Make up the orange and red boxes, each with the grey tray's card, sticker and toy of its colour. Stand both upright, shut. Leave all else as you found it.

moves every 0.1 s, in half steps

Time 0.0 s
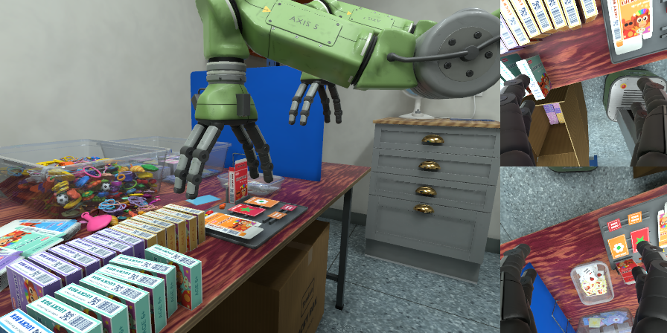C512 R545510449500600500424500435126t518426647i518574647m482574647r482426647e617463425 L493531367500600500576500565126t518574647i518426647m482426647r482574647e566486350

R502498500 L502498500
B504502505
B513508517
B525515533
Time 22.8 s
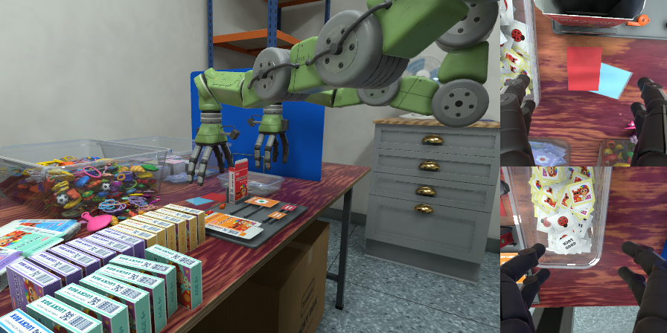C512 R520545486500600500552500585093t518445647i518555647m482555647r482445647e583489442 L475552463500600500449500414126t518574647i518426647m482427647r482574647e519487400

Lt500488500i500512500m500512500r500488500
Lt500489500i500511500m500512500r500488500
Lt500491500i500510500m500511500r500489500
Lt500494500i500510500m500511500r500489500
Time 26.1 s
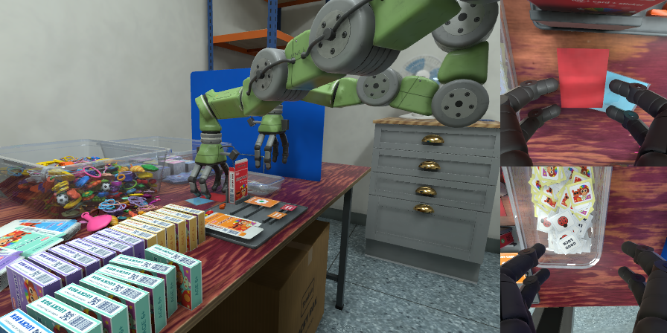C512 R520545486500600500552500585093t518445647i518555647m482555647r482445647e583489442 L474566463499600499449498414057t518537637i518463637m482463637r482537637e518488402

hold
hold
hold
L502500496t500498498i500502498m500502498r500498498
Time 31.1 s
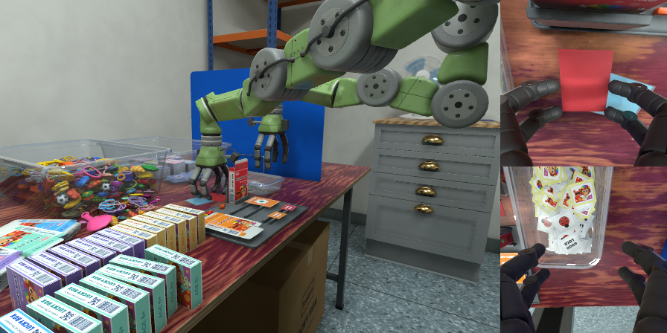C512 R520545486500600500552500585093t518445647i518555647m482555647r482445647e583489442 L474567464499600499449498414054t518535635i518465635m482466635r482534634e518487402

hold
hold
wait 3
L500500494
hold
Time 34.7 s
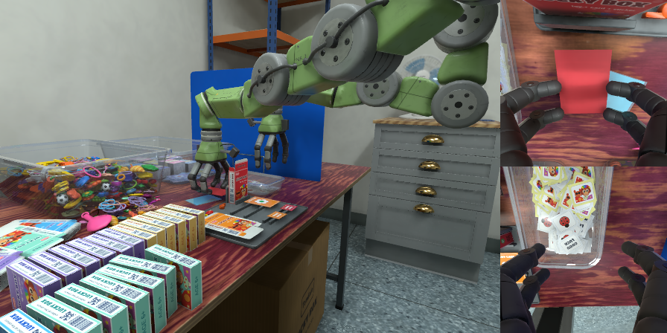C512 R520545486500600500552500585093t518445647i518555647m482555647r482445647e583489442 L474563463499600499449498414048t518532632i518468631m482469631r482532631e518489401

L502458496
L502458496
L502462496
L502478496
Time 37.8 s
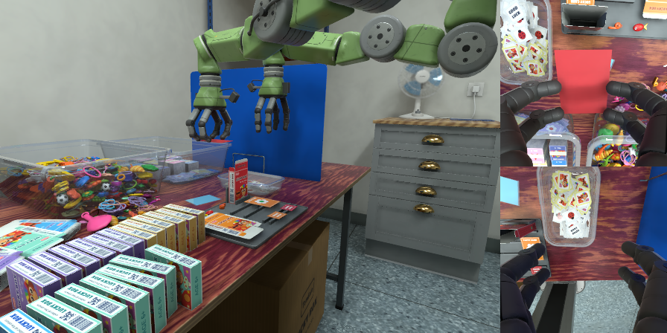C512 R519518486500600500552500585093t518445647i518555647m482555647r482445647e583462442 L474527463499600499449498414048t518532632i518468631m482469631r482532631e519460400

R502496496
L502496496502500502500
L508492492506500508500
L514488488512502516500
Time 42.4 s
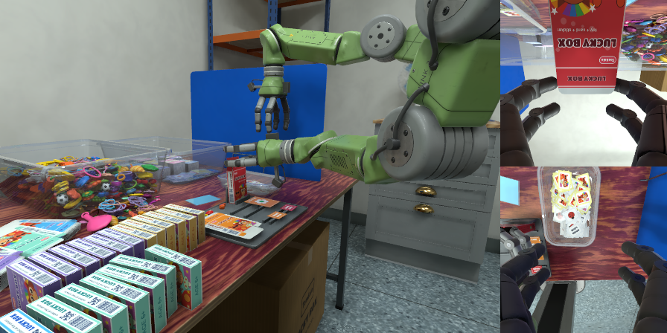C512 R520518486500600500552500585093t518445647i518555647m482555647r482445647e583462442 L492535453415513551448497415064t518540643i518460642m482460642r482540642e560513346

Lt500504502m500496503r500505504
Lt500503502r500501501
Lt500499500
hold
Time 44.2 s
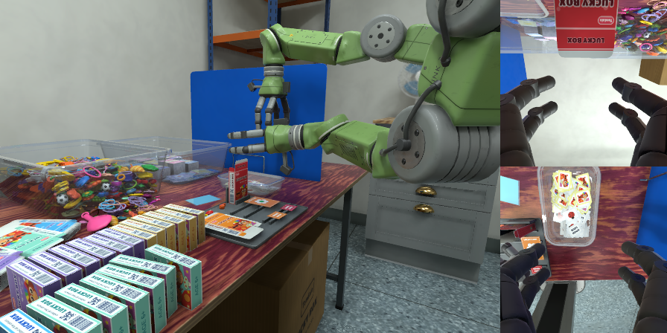C512 R520518486500600500552500585093t518445647i518555647m482555647r482445647e583462442 L497525450415513551448498415068t518542644i518458644m482458644r482542644e562512342

hold
hold
Lt500502501i500498501m500499501r500501500
Lt500510503i500491503m500491503r500509502
Lt500518504i500480504m500480504r500520504
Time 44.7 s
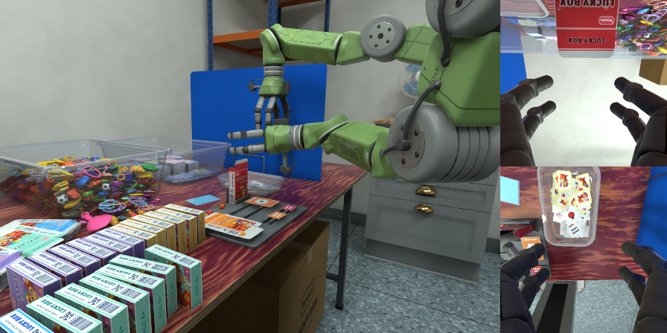C512 R520518486500600500552500585093t518445647i518555647m482555647r482445647e583462442 L497525450415513551448498415080t518548646i518452646m482453646r482547646e562512342

Lt500525502i500473502m500473502r500527502
Lt500522500i500477500m500477500r500523500
Lt500513499i500487499
Lt500506499
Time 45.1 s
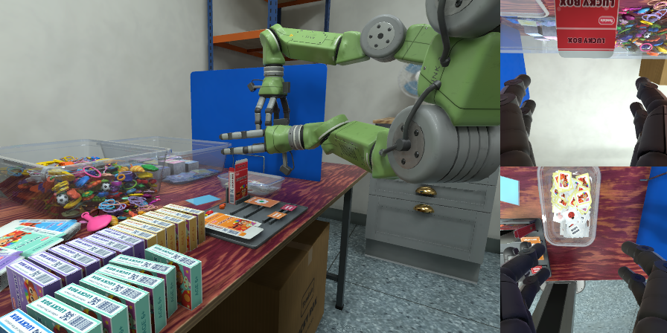C512 R520518486500600500552500585093t518445647i518555647m482555647r482445647e583462442 L497525450415513551448498415126t518573647i518426647m482426647r482574647e562512342

hold
hold
L508500494490504498500t500490500i500506500m500506500r500494500
L516502488478508493500t500487500i500511500m500512500r500489500
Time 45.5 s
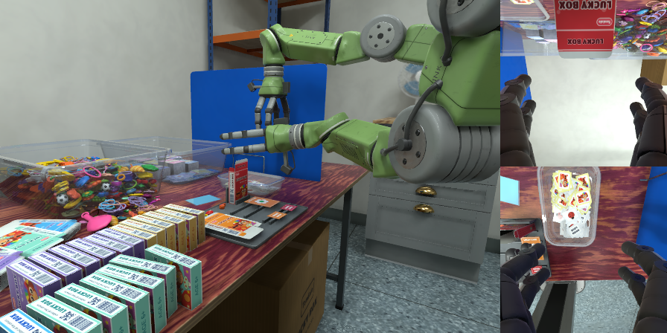C512 R520518486500600500552500585093t518445647i518555647m482555647r482445647e583462442 L498526449416517552446495416123t518569647i518429647m482429647r482571647e562512341

L528504481462514487500i500511500r500489500
L539506475450520483500t500492499i500510499m500510499r500489499
L547506471440524481500t500494500i500511500m500510500r500489500
L551508469435526478500t500495500i500511500m500511500r500489500
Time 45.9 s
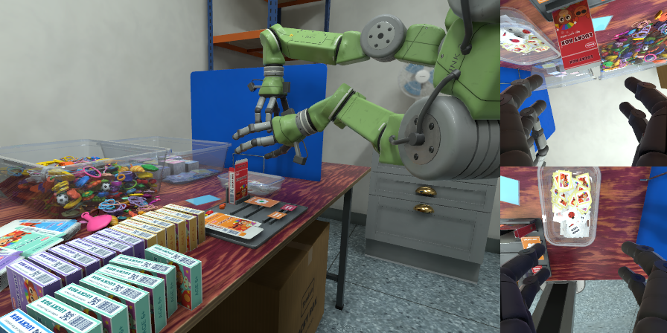C512 R520518486500600500552500585093t518445647i518555647m482555647r482445647e583462442 L506528444428546552433473431098t518557647i518443647m482443647r482556647e563510336

L553510471433528478500t500495500i500512500m500512500r500488500
L549514473433530478500t500494500i500511500m500511500r500489500
L543524477437536476500t500493500i500511500m500511500r500489500
L537532479443542475500t500492500i500512500m500512500r500488500
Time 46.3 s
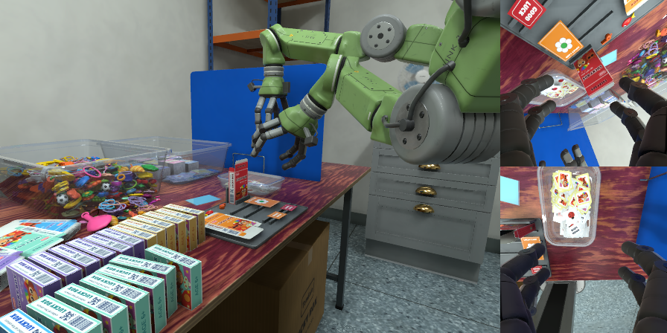C512 R520518486500600500552500585093t518445647i518555647m482555647r482445647e583462442 L517533439449578538415461466077t518550647i518457647m482456647r482543647e562506341

L528542481449548475500t500492500i500512500m500512500r500488500
L524548485455552473500t500492500i500512500m500512500r500488500
L522554487457554471500t500491500i500510500m500511500r500494500
L522554487459554471500t500490500i500505500m500505500r500495500e477492549
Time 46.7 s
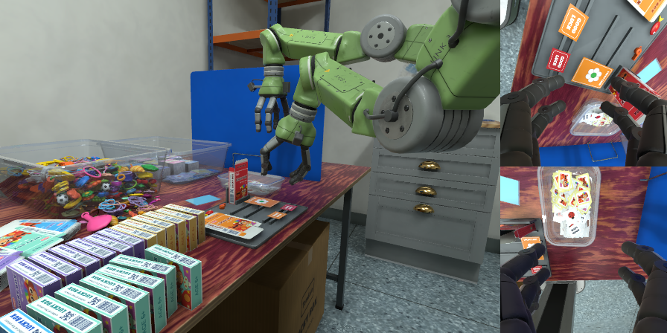C512 R520518486500600500552500585093t518445647i518555647m482555647r482445647e583462442 L523545435478595522404475514054t518539647i518470647m482470647r482531647e559504348

L520552489461552471500t500488500i500504500m500504500r500496500e475492551
L520546491465548475500t500497500i500506499m500506499r500494499e477490553
L516534492472536481500t500487496i500523493m500523493r500477493
L512522492480524488500t500496500i500501500m500501500r500499500
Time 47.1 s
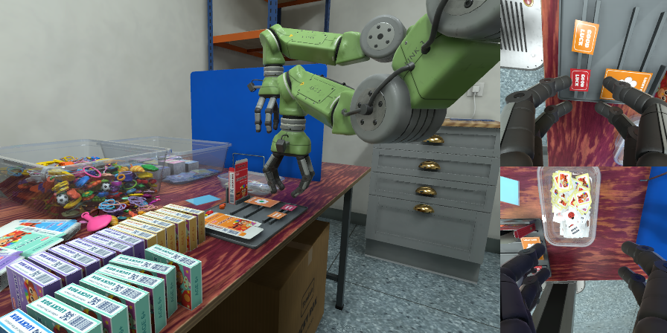C512 R519518486500600500552500585093t518445647i518555647m482555647r482445647e583462442 L527554433498600503411497546029t518527645i518483644m482483644r482518644e555502358

L506510494490512494500t500489498i500510497m500510497r500489497
Lt500502502i500488503m500488503r500511503
L500500498i500492502
hold
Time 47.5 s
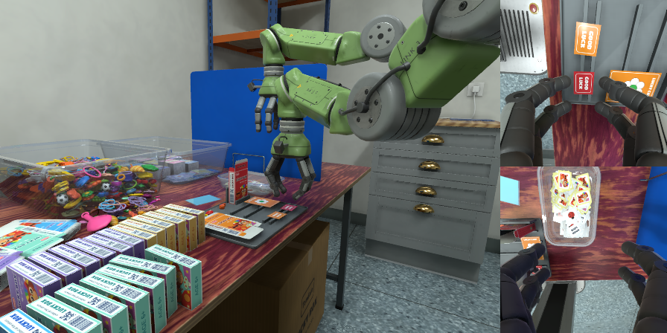C512 R520518486500600500552500585093t518445647i518555647m482555647r482445647e583462442 L527555432500600500413500549036t518527647i518475646m482475646r482525646e554502360

hold
L500510500m500499500
L500522498
L500526498500502500500
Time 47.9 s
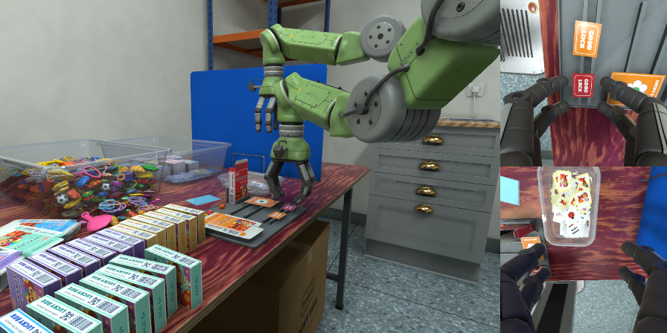C512 R520518486500600500552500585093t518445647i518555647m482555647r482445647e583462442 L527558432500600500413500549038t518527647i518473647m482473647r482527647e554502360

L500524498
L500514498
hold
hold
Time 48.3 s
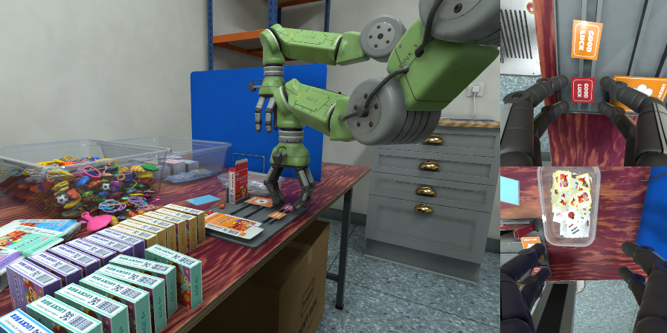C512 R520518486500600500552500585093t518445647i518555647m482555647r482445647e583462442 L527560432500600500413500550038t518527647i518473647m482473646r482527647e554503360

L502506498
L502514498
L500516500
L500512500
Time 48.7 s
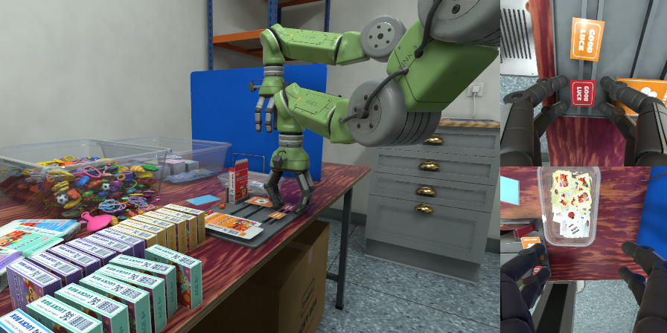C512 R520518486500600500552500585093t518445647i518555647m482555647r482445647e583462442 L527563433500600500413500550038t518527647i518473647m482473646r482527647e554504360

hold
hold
Lt500497500i500503500m500503500r500497500
Lt500494500i500505500m500505500r500495500
hold
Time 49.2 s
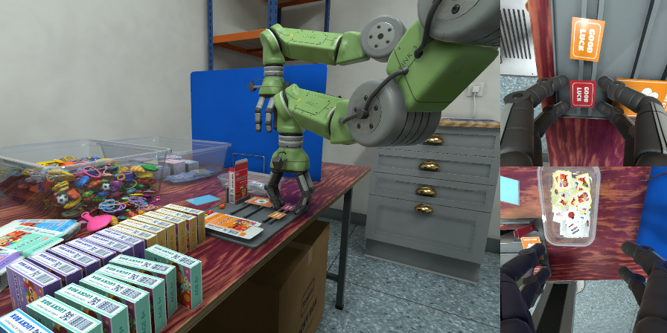C512 R520518486500600500552500585093t518445647i518555647m482555647r482445647e583462442 L527563432500600500413500550034t518524647i518474647m482476646r482524647e554504360

Lt500495500i500505500m500505500r500495500
Li500506500
Lt500498499i500503499m500501499r500499499
Lt500499499m500501499
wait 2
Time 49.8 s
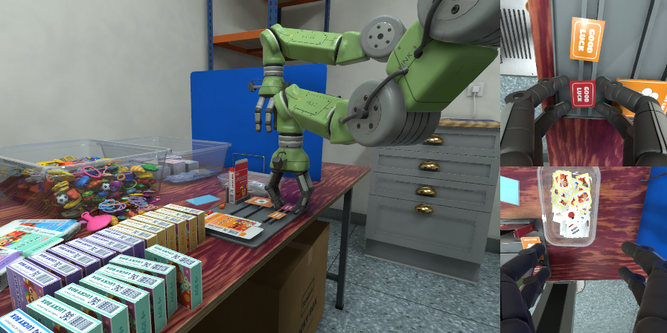C512 R520518486500600500552500585093t518445647i518555647m482555647r482445647e583462442 L527564432500600500413500550030t518522646i518475646m482477646r482523646e554504360

Li500502500
hold
L500498498
hold
L500492498
L500484498502498502500
L498470500506492506500
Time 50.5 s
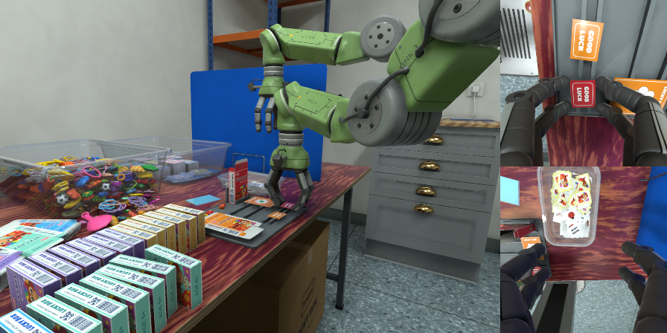C512 R520518486500600500552500585093t518445647i518555647m482555647r482445647e583462442 L527561432499600501413499549030t518522646i518475647m482477646r482523646e554503360

L496454502514482510500
L490436506521468521500
L484426510529456529500
L480424511537448531500
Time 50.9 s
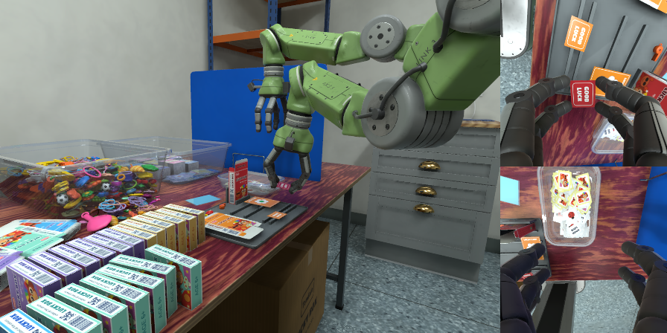C512 R520518486500600500552500585093t518445647i518555647m482555647r482445647e583462442 L523548435481597516405477523030t518522646i518475647m482477646r482523646e557504354

L478428511543446529500
L472440515549450525500
L466456517557456521500
L462468517564460520500
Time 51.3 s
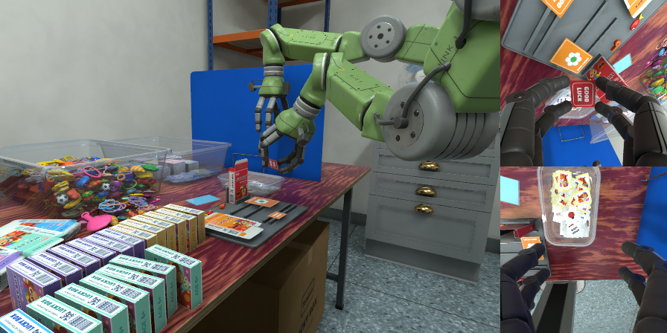C512 R520518486500600500552500585093t518445647i518555647m482555647r482445647e583462442 L516536439455581539411462477030t518522646i518475647m482477646r482523646e561506344

L460474517566462518500
L460478519568462518500
L460480519568462518500
L459480521568462518500
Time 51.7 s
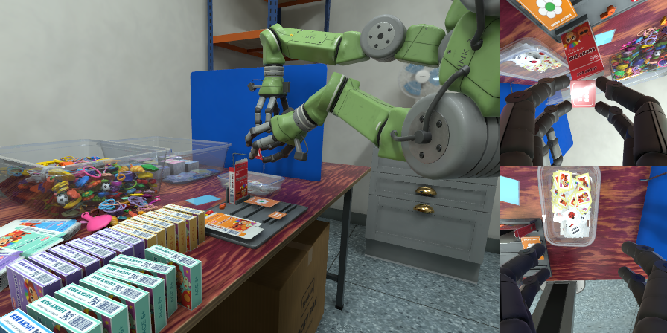C512 R520518486500600500552500585093t518445647i518555647m482555647r482445647e583462442 L506530443434551555427473437030t518522646i518475647m482477646r482523646e563509335

L459482523568464518500r500499500
L463488523560468515500
L467496521550474513500
L474508517534484509500
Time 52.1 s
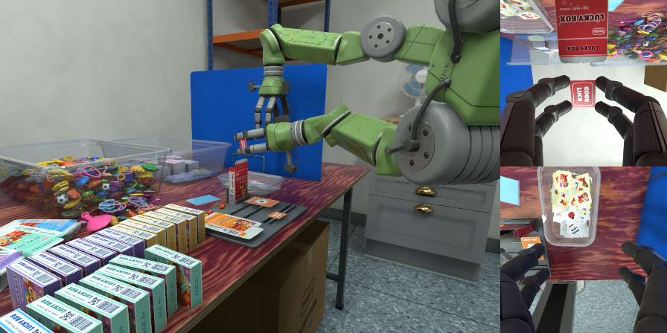C512 R520518486500600500552500585093t518445647i518555647m482555647r482445647e583462442 L498527448418521553445497417030t518522646i518475647m482477646r482523646e562512338

L480520511518492504500
L486520508508496502500
L492514504
L496506500
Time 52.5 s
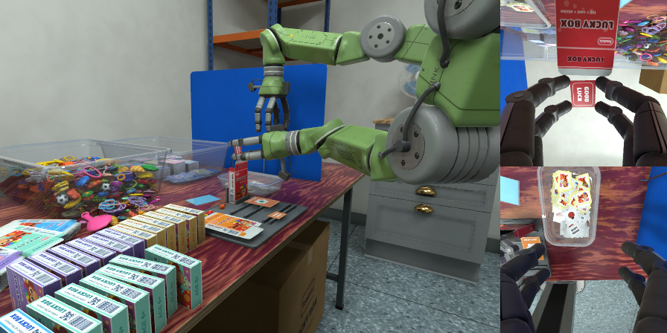C512 R520518486500600500552500585093t518445647i518555647m482555647r482445647e583462442 L495530450416517552447501415030t518522646i518475647m482477646r482523646e562513342

hold
L500500498
hold
Li500501500
Lt500499500m500501500
Lt500501500i500499500m500499500r500501500
Lt500502500i500499500m500498500r500502500
Lt500503500i500498500m500497500r500503500
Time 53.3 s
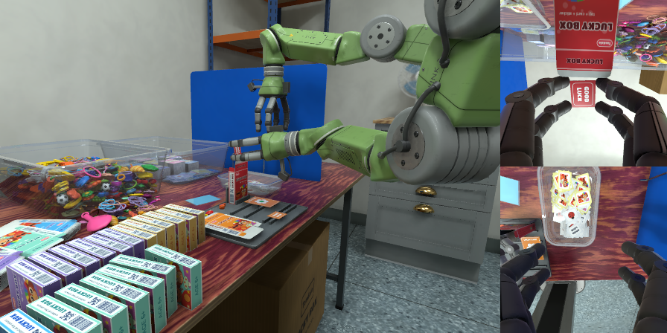C512 R520518486500600500552500585093t518445647i518555647m482555647r482445647e583462442 L495531450417517552447501415032t518523647i518475647m482476646r482524646e561513342

Lt500504500i500497500m500497500r500503500
Lt500506500i500496500m500496500r500505500
Lm500496500r500503500
hold
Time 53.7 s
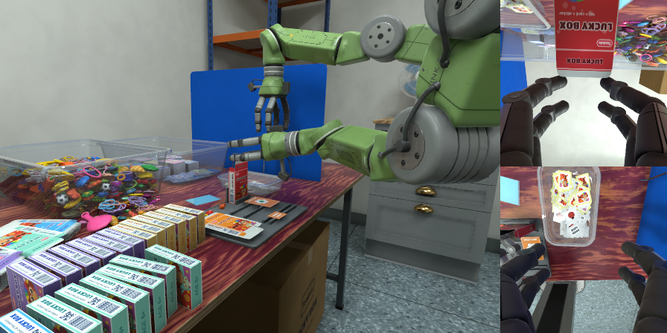C512 R520518486500600500552500585093t518445647i518555647m482555647r482445647e583462442 L495531450417517552447500415041t518528647i518471647m482472646r482528646e561513342

Lr500501500
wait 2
L502498498
L504486492498500498500
L502474482494500492500
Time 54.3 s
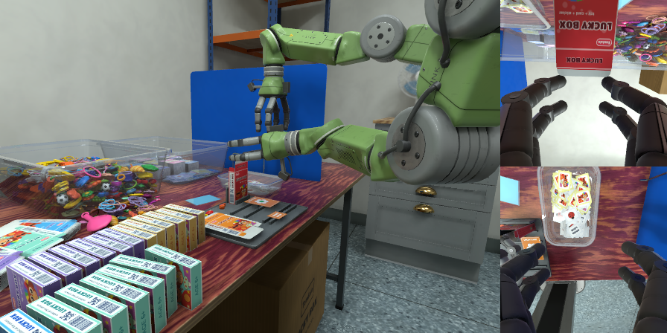C512 R520518486500600500552500585093t518445647i518555647m482555647r482445647e583462442 L495530450417518552447500415043t518529647i518470647m482471646r482529646e562513341

L495468464485498476500
L487466444475498459500
L478478433467500445500
L466496433462500437500
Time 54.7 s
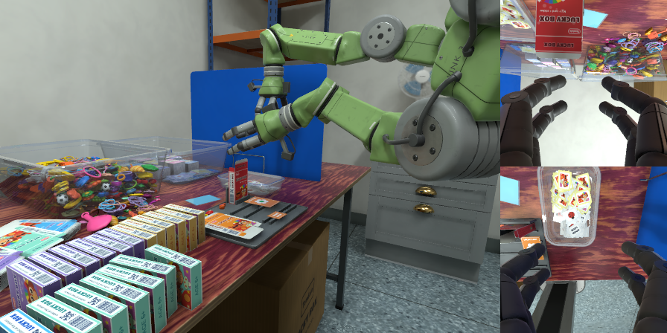C512 R520518486500600500552500585093t518445647i518555647m482555647r482445647e583462442 L493525439425547546448500415043t518529647i518470647m482471646r482529646e562510338

L453518443458500433500
L443536455456502431500
L439552466460500433500e416466594
L441564475463498441500e408466586
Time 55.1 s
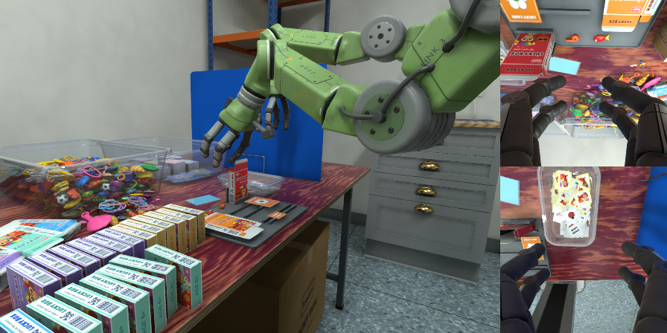C512 R520518486500600500552500585093t518445647i518555647m482555647r482445647e583462442 L483534429459587526447500415043t518529647i518470647m482471646r482529646e551504353

L450576483473494455500
L464582491483492472500
L480570496490492484500
L490548498496494494500
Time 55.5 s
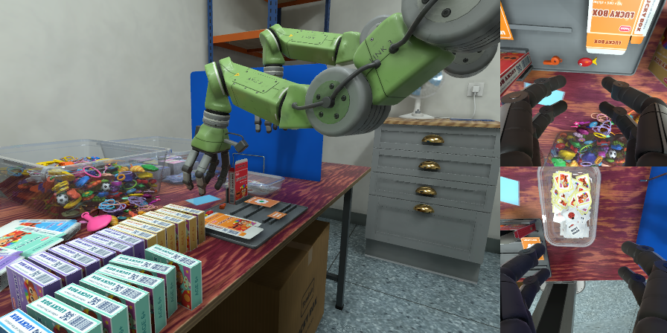C512 R519518486500600500552500585093t518445647i518555647m482555647r482445647e583462442 L475550426481598511451500413043t518529647i518470647m482471646r482529646e538500363

L498526500
L502510498500500500500
hold
hold
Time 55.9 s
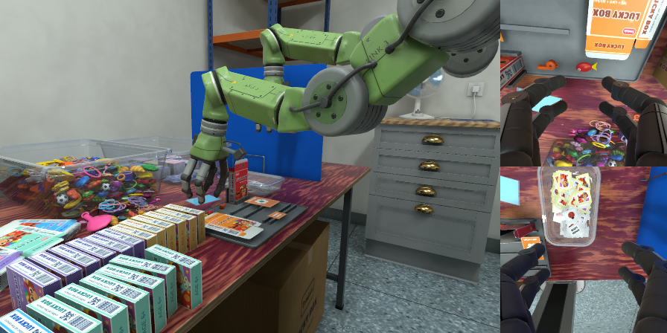C512 R520518486500600500552500585093t518445647i518555647m482555647r482445647e583462442 L474554426482598510452500412043t518529647i518470647m482471646r482529646e538500363

L500510498i500501499
L500524496500502500500
L500532494500504500500
L500534494
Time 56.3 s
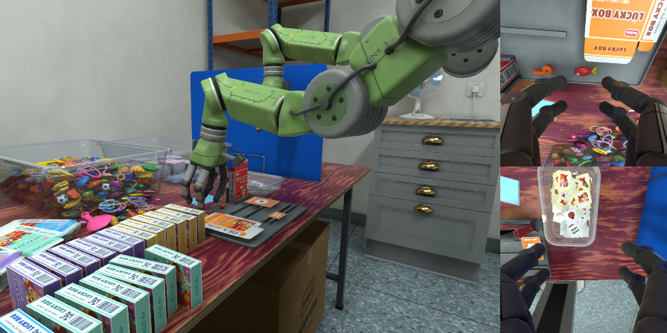C512 R520518486500600500552500585093t518445647i518555647m482555647r482445647e583462442 L474558426482598510450500413042t518529647i518472646m482471646r482529646e538501363

L502526496
L502514496
L502504498
hold
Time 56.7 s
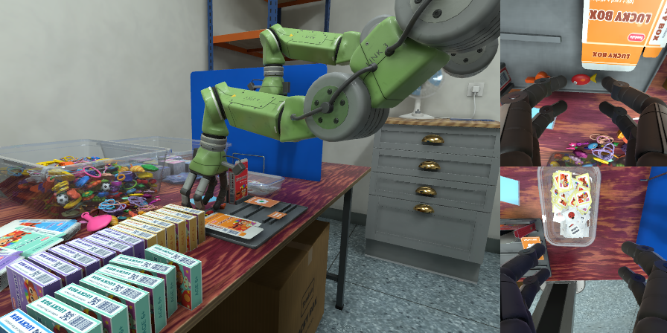C512 R520518486500600500552500585093t518445647i518555647m482555647r482445647e583462442 L474562425482598510450500413042t518529647i518472646m482471646r482529646e538502362

hold
hold
L500500498t500495500i500504500m500504500r500496500
hold
Lt500495500m500504500r500496500
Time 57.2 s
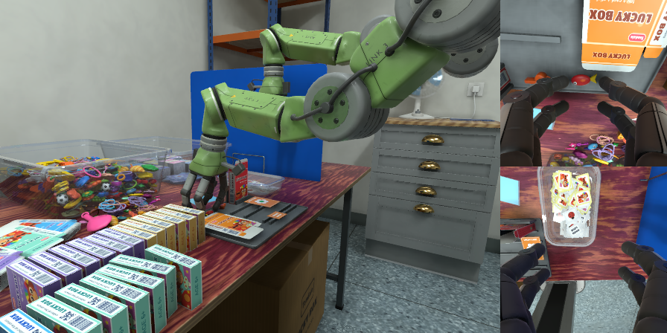C512 R520518486500600500552500585093t518445647i518555647m482555647r482445647e583462442 L474562425482598510450500413034t518525647i518475646m482474646r482526646e538502362

L502498498t500495500i500504500m500504500r500496500
Lt500495500m500504500r500496500
Lt500495500i500504500m500504500r500496500
Lt500501500i500499500m500504500r500496500
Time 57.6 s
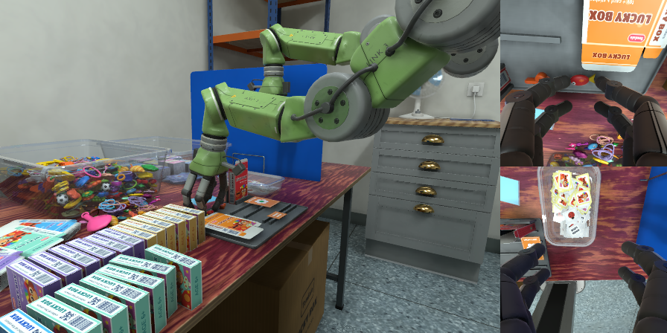C512 R520518486500600500552500585093t518445647i518555647m482555647r482445647e583462442 L474562425482598510450500413029t518521647i518476646m482478646r482522646e538502362

Lm500504500r500496500
L502494498i500499500m500504500r500496500
L502486498m500504500r500496500
L500466498500500502500m500504500r500496500
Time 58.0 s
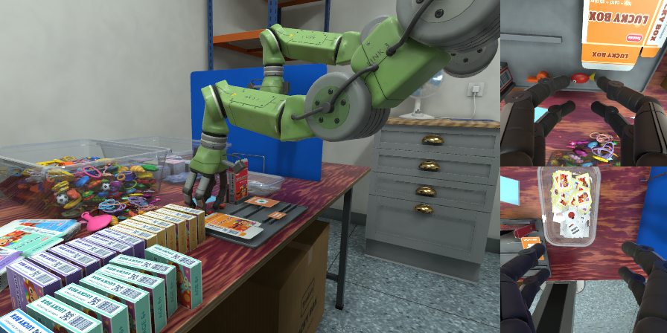C512 R519518486500600500552500585093t518445647i518555647m482555647r482445647e583462442 L474560425482598510450500413032t518523647i518475646m482482646r482518646e538502362

L500446500t500499500m500504500r500496500
L508426502504502506500m500504500r500496500
L518412502508502514500m500504500r500496500
L532406507515502526500m500504500r500496500
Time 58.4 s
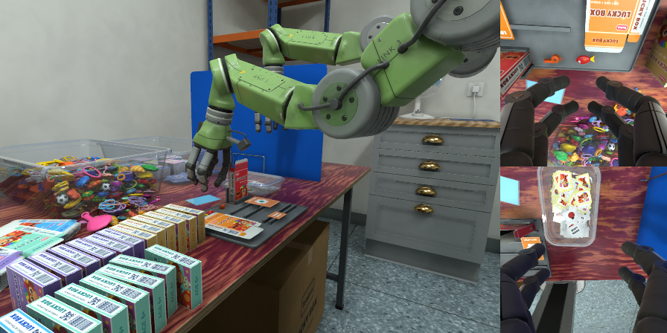C512 R519518486500600500552500585093t518445647i518555647m482555647r482445647e583462442 L476544426474596515449500414031t518522647i518475646m482487646r482513646e541500361

L544410513523504539500t500498500i500502500m500502500r500499500
L553424523531504551500t500497499i500503499m500501499r500499499
L557438533535502559500t500495500i500504500m500502500r500498500
L557454547538502563500t500495500i500504500
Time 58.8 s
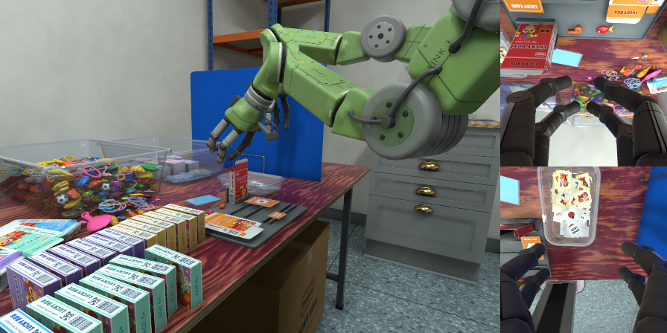C512 R520518486500600500552500585093t518445647i518555647m482555647r482445647e583462442 L486528432442574535448499415024t518518646i518478646m482489646r482511646e556506348

L551470559540500565500
L544488563540500565500t500495500i500504500
L540502561540502565500t500495500i500504500
L533520551535504555500t500495500i500504500
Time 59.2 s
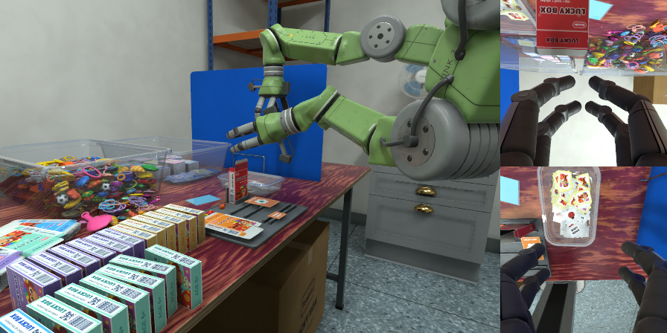C512 R519518486500600500552500585093t518445647i518555647m482555647r482445647e583462442 L494525445418530549449500414014t518512647i518482646m482490646r482510646e562511339

L525532541527504543500i500504500
L513532524517504526500i500504500
L508522510508504514500t500499500i500504500
L504512500i500504500
